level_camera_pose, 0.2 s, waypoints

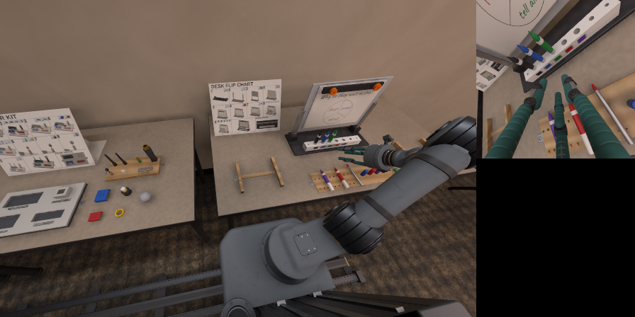R 530 637 519, -25 69 67, 95 6 30, 37. Base. Camera 734, 0 79 61, 100 0 0
R632659380475569567595506530037 B500500500

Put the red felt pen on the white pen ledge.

R632661376479580556596506527037
